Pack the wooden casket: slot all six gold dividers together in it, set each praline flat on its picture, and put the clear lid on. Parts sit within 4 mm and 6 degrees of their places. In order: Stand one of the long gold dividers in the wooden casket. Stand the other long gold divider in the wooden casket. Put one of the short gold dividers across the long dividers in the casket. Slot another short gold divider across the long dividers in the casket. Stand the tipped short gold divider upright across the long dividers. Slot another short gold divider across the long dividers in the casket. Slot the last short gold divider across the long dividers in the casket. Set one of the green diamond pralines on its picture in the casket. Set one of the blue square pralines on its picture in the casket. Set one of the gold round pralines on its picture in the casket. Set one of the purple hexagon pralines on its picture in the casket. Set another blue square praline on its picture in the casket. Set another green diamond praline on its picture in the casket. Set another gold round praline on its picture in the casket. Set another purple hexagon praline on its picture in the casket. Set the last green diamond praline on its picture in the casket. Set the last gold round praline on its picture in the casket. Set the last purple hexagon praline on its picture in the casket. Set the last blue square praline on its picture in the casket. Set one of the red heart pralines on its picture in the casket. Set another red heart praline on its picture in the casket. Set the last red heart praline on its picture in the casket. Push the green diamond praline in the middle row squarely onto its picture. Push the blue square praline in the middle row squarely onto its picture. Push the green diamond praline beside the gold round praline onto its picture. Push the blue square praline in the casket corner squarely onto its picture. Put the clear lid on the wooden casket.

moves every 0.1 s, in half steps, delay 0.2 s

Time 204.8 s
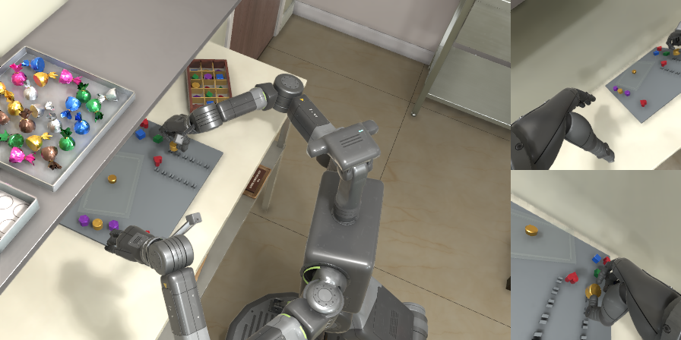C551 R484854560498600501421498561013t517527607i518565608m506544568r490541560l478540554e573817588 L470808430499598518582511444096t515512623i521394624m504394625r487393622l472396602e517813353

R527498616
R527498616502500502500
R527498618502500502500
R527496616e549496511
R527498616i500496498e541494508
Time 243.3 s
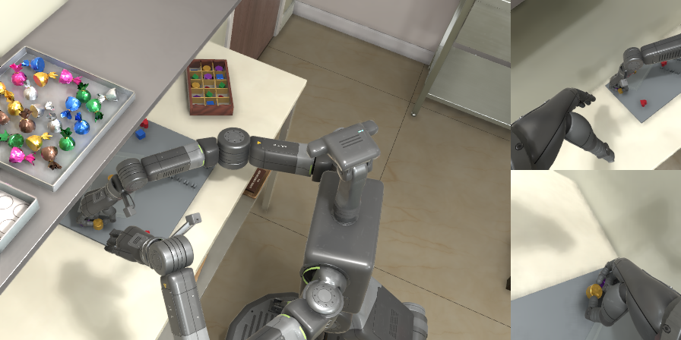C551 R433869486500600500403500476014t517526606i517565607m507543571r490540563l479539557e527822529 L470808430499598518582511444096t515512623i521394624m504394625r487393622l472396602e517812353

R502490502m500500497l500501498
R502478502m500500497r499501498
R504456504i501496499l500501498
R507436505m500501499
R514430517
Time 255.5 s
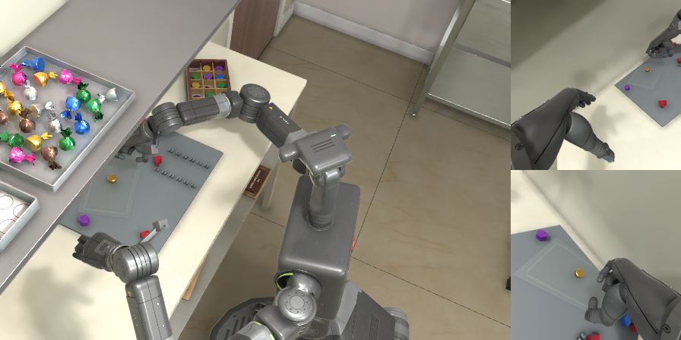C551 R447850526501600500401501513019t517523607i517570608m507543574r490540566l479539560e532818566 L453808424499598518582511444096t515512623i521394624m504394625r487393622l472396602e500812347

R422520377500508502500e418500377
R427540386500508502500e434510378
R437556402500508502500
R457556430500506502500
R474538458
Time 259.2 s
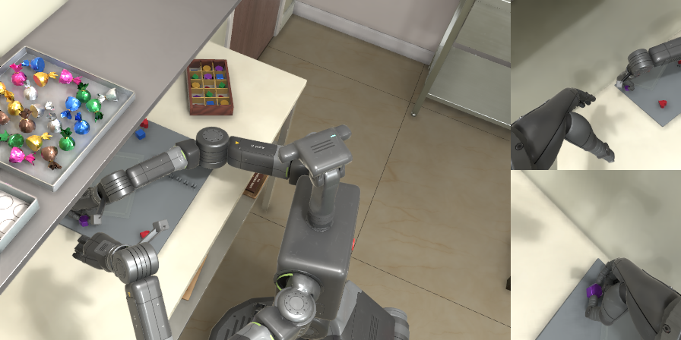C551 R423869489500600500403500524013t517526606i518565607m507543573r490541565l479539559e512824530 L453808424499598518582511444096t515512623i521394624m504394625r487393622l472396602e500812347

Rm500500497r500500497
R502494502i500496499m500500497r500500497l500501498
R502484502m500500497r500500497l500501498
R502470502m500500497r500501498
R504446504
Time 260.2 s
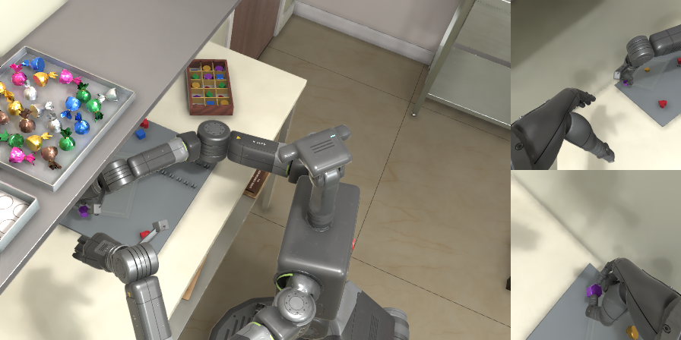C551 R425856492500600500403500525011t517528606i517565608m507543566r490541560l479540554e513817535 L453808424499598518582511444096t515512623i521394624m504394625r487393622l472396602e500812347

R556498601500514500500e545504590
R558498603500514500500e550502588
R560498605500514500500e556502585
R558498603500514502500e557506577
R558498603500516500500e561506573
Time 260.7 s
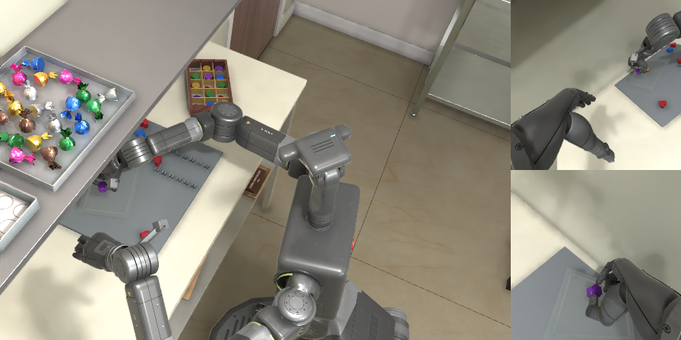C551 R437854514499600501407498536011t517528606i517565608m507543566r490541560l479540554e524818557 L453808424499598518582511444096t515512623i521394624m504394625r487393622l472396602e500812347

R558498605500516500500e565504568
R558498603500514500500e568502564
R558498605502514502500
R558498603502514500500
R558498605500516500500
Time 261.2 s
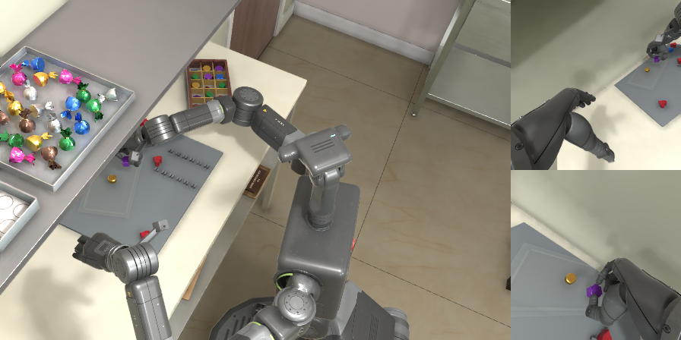C551 R451854540497600501412497547011t517528606i517565608m507543566r490541560l479540554e541819573 L453808424499598518582511444096t515512623i521394624m504394625r487393622l472396602e500812347

R558498603500516500500
R558498603500516502500e576496539
R558498603502514502500
R558498605502514500500
R558498603502514500500
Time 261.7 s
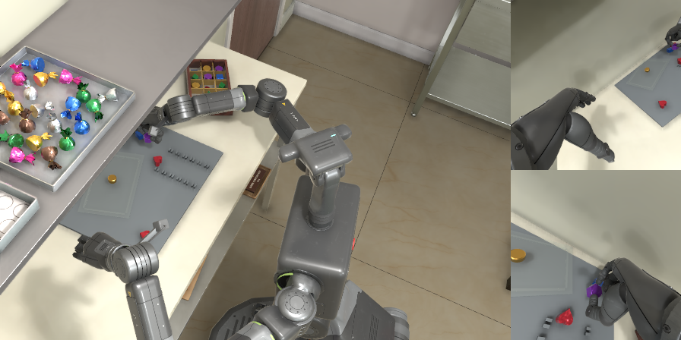C551 R464854565496600502419496558011t517528606i517565608m507543566r490541560l479540554e560819584 L453808424499598518582511444096t515512623i521394624m504394625r487393622l472396602e500812347

R556498601500514500500
R556496601502516502500
R558498601502516502500
R558498603502516502500
R558498603500514502500
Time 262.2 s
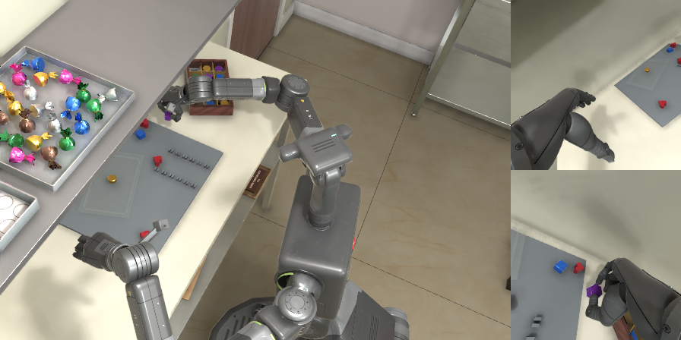C551 R478854591496600504427495568011t517528606i517565608m507543566r490541560l479540554e577819589 L453808425499598518582511444096t515512623i521394624m504394625r487393622l472396602e500812347

R556498601502514500500
R556500599502514500500
R551508592502514502500
R546520578502512502500
R533524555502508500500
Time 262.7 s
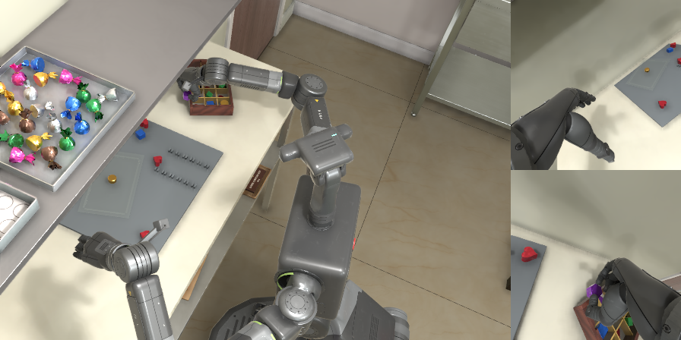C551 R492854617496600505436494576011t517528606i517565608m507543566r490541560l479540554e589819590 L453808425499598518582511444096t515512623i521394624m504394625r487393622l472396602e500812347

R521518534502506500500
R509508515
hold
R502496498
hold
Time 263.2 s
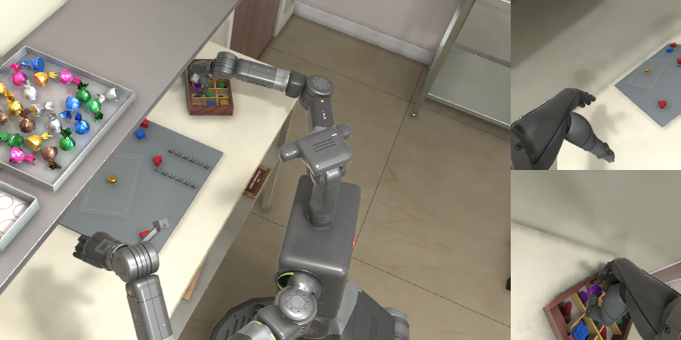C551 R498859627496600506440493580011t517528606i517565608m507543566r490541560l479540554e592819590 L453808425499598518582511444096t515512623i521394624m504394625r487393622l472396602e500812347

hold
hold
hold
R501496494
hold
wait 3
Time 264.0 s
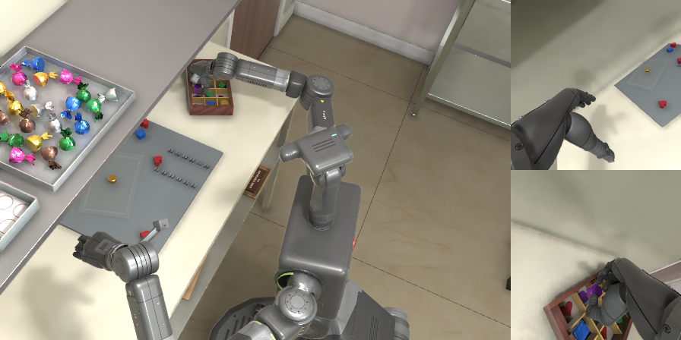C551 R498859627496600506440493580011t517528606i517565608m507543566r490541560l479540554e592819590 L453808425499598518582511444096t515512623i521394624m504394625r487393622l472396602e500812347

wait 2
R502506498498506500500
R504518500498512500500
R504526500e500500500
R502524498500506500500e500496500
R502516498
R502510498
R502504498
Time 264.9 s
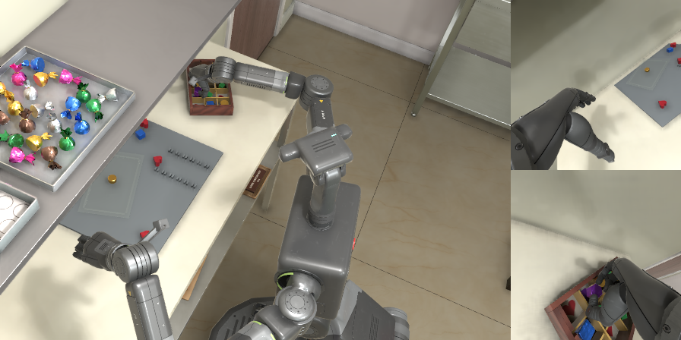C551 R498865627496600505445494584011t517528606i517565608m507543566r490541560l479540554e592819590 L453808425499598518582511444096t515512623i521394624m504394625r487393622l472396602e500812347

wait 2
Rt500501499r500501499
Rt500501500i500499500r500500499
Rt500499500i500501500r500499500
Rt500498500i500502500r500499500
Rt500497500i500503500
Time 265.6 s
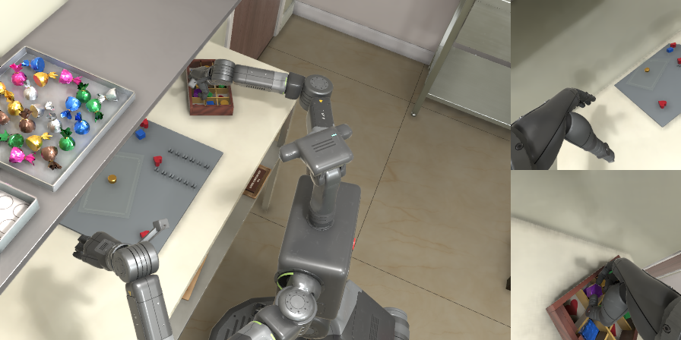C551 R498866627496600505445494584011t517528607i517565608m507543566r490541559l479540554e592819590 L453808425499598518582511444096t515512623i521394624m504394625r487393622l472396602e500812347

Ri500504500m500500503r500500502l500500502
Rm500500505r500499503l500499503
Rm500500506r500498503l500498503
Rm500500505r500499503l501499503
Rl500500502
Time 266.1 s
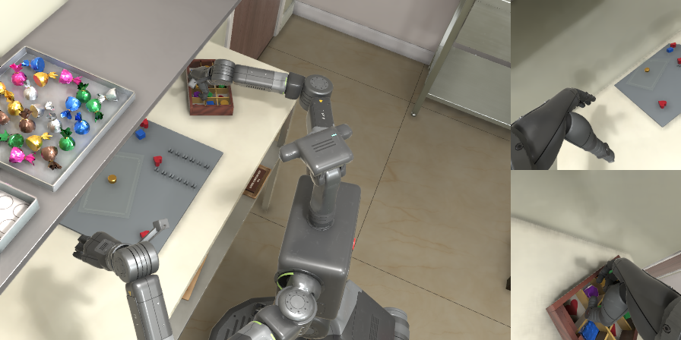C551 R498866627496600505445494584017t517525607i517569608m507543570r491540562l479539556e592819590 L453808425499598518582511444096t515512623i521394624m504394625r487393622l472396602e500812347

hold
R502494498r500500502l500500501
R502492498l500500501
R500482496r500501501
R493472489r499501501
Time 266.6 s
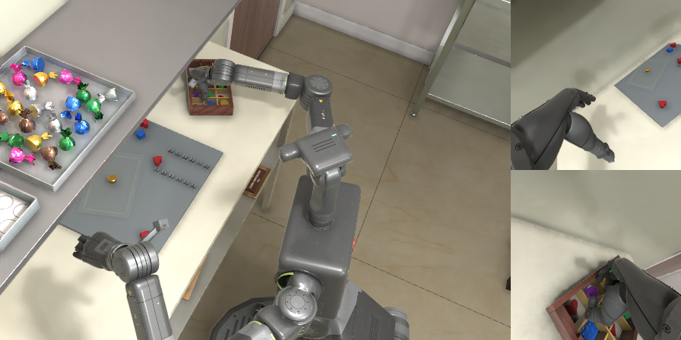C551 R498865627496600505445494584017t517525607i517569608m507543574r491539565l479539559e592819590 L453808425499598518582511444096t515512623i521394624m504394625r487393622l472396602e500812347

R477462470500498500500
R457462448498496500500
R434474422498492498500
R417486403498490498500
R405494390496490498500
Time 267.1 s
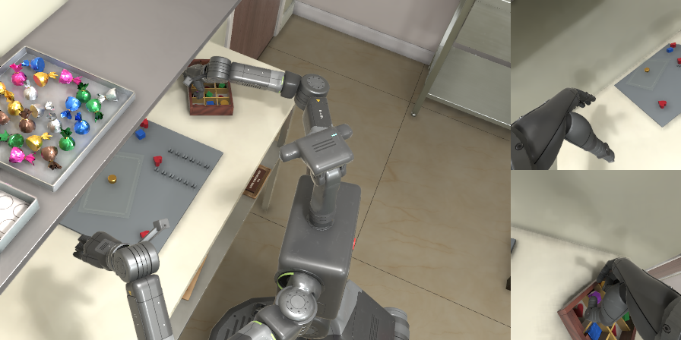C551 R490858618496600504443495582017t517525607i517569608m507543574r490540566l478539559e585819590 L453808425499598518582511444096t515512623i521394624m504394625r487393622l472396602e500812347

R403496387496490498500e402502481
R403498385496490496500e397498474
R405498386498490496500
R412506396498492498500
R425516411498492498500
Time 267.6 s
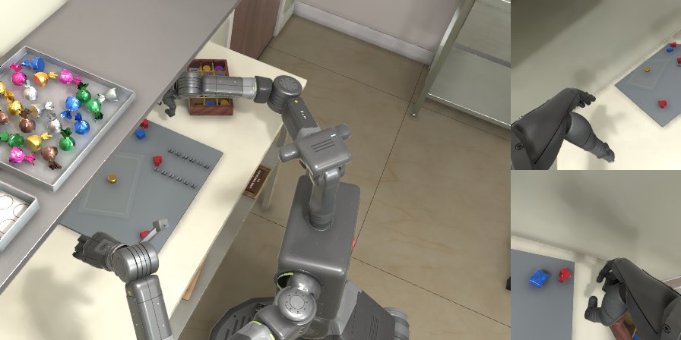C551 R464858588499600501436499577017t517525607i517569608m507543574r490540566l478539559e561820585 L453808425499598518582511444096t515512623i521394624m504394625r487393622l472396602e500812347

R448522435
R466520459498496500500
R486510483
hold
R502498500
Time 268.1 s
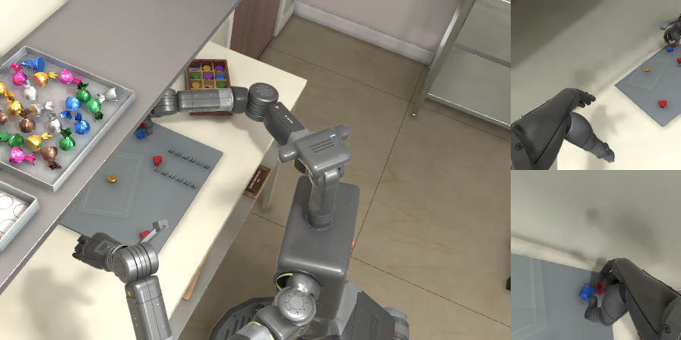C551 R454863576500600499433500574017t517525607i517569608m507543574r490540566l478539559e548822578 L453808424499598518582511444096t515512623i521394624m504394625r487393622l472396602e500812347

hold
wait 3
R502498502
hold
hold
hold
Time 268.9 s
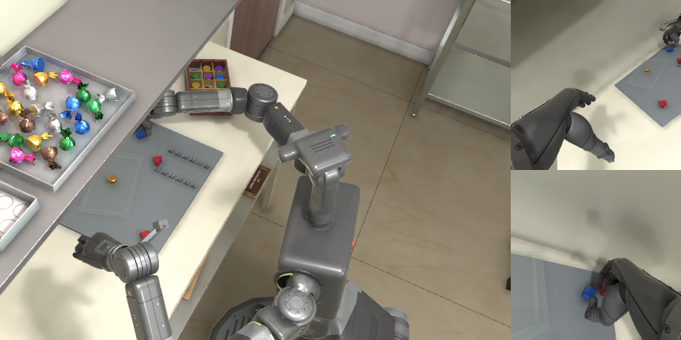C551 R454863576500600499433500574017t517525607i517569608m507543574r490540566l478539559e548823578 L453808424499598518582511444096t515512623i521394624m504394625r487393622l472396602e500812347

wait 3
R502508500
R502518500502500500500
R502526500
R502524498
R502518498
R502512498
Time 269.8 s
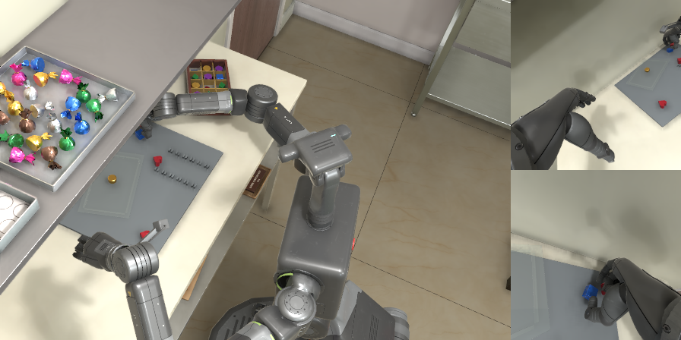C551 R454867576500600500433500574017t517525607i517569608m507543574r490540566l478539559e548824578 L453808424499598518582511444096t515512623i521394624m504394625r487393622l472396602e500812347

Re496496498
R502500500
R502496500500502500500
hold
R502498500
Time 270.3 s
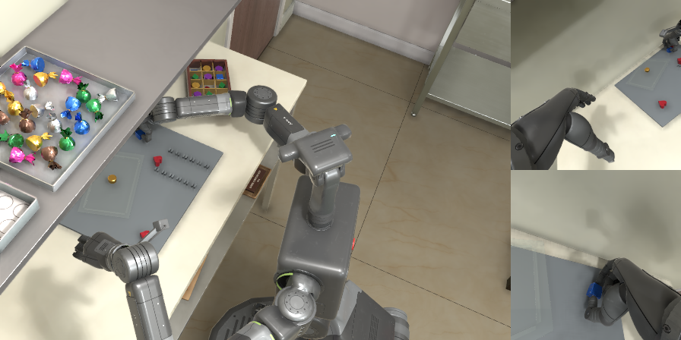C551 R454869576500600500433500574017t517525607i517569608m507543574r490540566l478539559e548824578 L453808424499598518582511444096t515512623i521394624m504394625r487393622l472396602e500812347

Rt500505500i500494500
hold
hold
Rt500501500i501497500
Rt500499499i501497498r500500499
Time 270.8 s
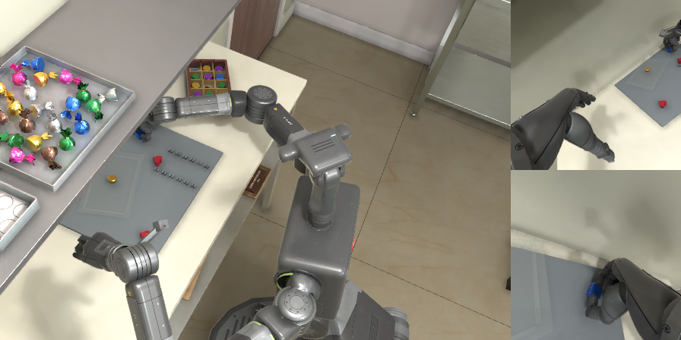C551 R454869576500600500434500575011t517528607i517565609m507543574r490540566l478539559e548824578 L453808424499598518582511444096t515512623i521394624m504394625r487393622l472396602e500812347

Rt500500499i501496498m500500497r500500497l501501498
Rt500502498i500496498
Rt500504498m500500497r500500497l501501497
Rm500500497r500500497
R502496500t500502499m500500497l500500498
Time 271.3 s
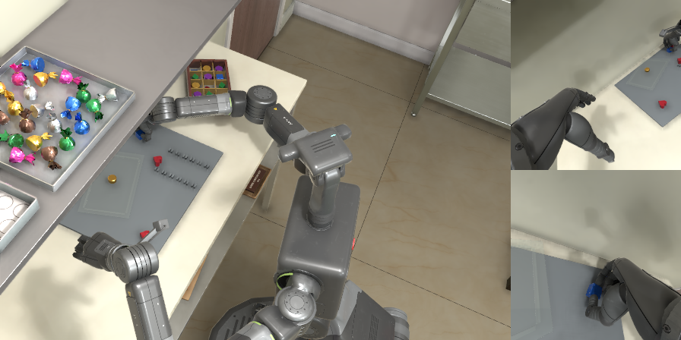C551 R454869576500600500434500575010t518528606i518564608m507543571r490540563l479540557e548824578 L453808424499598518582511444096t515512623i521394624m504394625r487393622l472396602e500812347

R502488500m500500497r500501497l500500498
R502476500m500500498l500500498
R502456502
R505434506
R512428521500504500500
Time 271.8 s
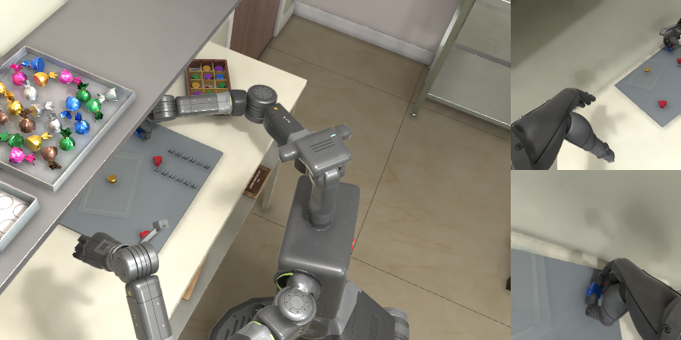C551 R454865576500600500434500575010t518529606i518564608m507543567r490541560l478540554e548823578 L453808424499598518582511444096t515512623i521394624m504394625r487393622l472396602e500812347

R522446542502508500500
R534468567502514502500
R547484590504520504500e542490524
R552494604504522504500e551490525
R554498609504522504500
